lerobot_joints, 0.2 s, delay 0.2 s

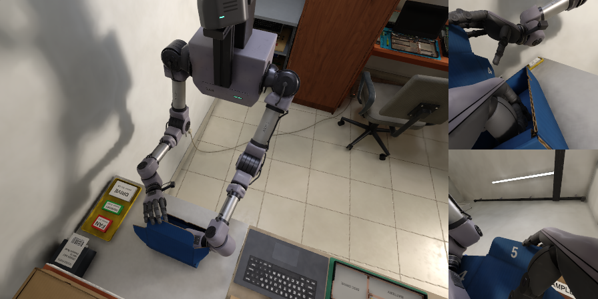R joints 9 0 94 112 -41 -99, 594 -48 1015, 73 64 -22, 16 16 97, 96, tips 15 -12 123, 26 105 124, 5 113 123, -17 113 119, -39 101 104. L joints 38 -7 53 50 -82 -83, 590 22 835, 4 -33 -94, -11 94 -34, 0, tips 21 -45 81, 20 -44 123, 5 -44 74, -11 -40 66, -27 -37 60. Torso joints 488. Base. Camera 769 242 1921, -51 -18 -84, -35 94 1
{"right_j1.pos": 8.8, "right_j2.pos": 0.2, "right_j3.pos": 93.9, "right_j4.pos": 112.4, "right_j5.pos": -41.0, "right_j6.pos": -98.9, "right_grip.pos": 100, "right_thumb_x.pos": 14.6, "right_thumb_y.pos": -11.6, "right_thumb_z.pos": 123.1, "right_index_x.pos": 25.9, "right_index_y.pos": 105.3, "right_index_z.pos": 124.4, "right_middle_x.pos": 5.0, "right_middle_y.pos": 113.0, "right_middle_z.pos": 123.5, "right_ring_x.pos": -16.7, "right_ring_y.pos": 112.6, "right_ring_z.pos": 119.4, "right_little_x.pos": -39.5, "right_little_y.pos": 100.9, "right_little_z.pos": 103.8, "left_j1.pos": 37.6, "left_j2.pos": -7.4, "left_j3.pos": 53.3, "left_j4.pos": 50.1, "left_j5.pos": -81.5, "left_j6.pos": -83.0, "left_grip.pos": 0, "left_thumb_x.pos": 21.3, "left_thumb_y.pos": -44.5, "left_thumb_z.pos": 80.7, "left_index_x.pos": 20.1, "left_index_y.pos": -44.1, "left_index_z.pos": 123.4, "left_middle_x.pos": 5.0, "left_middle_y.pos": -43.8, "left_middle_z.pos": 74.3, "left_ring_x.pos": -11.3, "left_ring_y.pos": -39.5, "left_ring_z.pos": 66.1, "left_little_x.pos": -27.0, "left_little_y.pos": -37.5, "left_little_z.pos": 59.9, "t1.pos": 487.9, "forward.pos": 0.0, "left.pos": 0.0, "turn_left.pos": 0.0}

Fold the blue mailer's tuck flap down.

{"right_j1.pos": 6.3, "right_j2.pos": -0.1, "right_j3.pos": 99.5, "right_j4.pos": 89.7, "right_j5.pos": -40.4, "right_j6.pos": -79.4, "right_grip.pos": 99, "right_thumb_x.pos": 14.7, "right_thumb_y.pos": -11.8, "right_thumb_z.pos": 123.5, "right_index_x.pos": 25.7, "right_index_y.pos": 104.7, "right_index_z.pos": 124.6, "right_middle_x.pos": 5.0, "right_middle_y.pos": 100.9, "right_middle_z.pos": 126.1, "right_ring_x.pos": -15.6, "right_ring_y.pos": 103.4, "right_ring_z.pos": 122.4, "right_little_x.pos": -39.3, "right_little_y.pos": 102.7, "right_little_z.pos": 103.5, "left_j1.pos": 37.2, "left_j2.pos": -7.5, "left_j3.pos": 53.0, "left_j4.pos": 49.5, "left_j5.pos": -81.4, "left_j6.pos": -83.3, "left_grip.pos": 0, "left_thumb_x.pos": 21.2, "left_thumb_y.pos": -44.6, "left_thumb_z.pos": 80.8, "left_index_x.pos": 19.7, "left_index_y.pos": -37.8, "left_index_z.pos": 120.3, "left_middle_x.pos": 5.0, "left_middle_y.pos": -43.0, "left_middle_z.pos": 74.3, "left_ring_x.pos": -11.2, "left_ring_y.pos": -39.5, "left_ring_z.pos": 66.0, "left_little_x.pos": -26.9, "left_little_y.pos": -37.5, "left_little_z.pos": 59.8, "t1.pos": 486.8, "forward.pos": 0.0, "left.pos": 0.0, "turn_left.pos": 0.0}
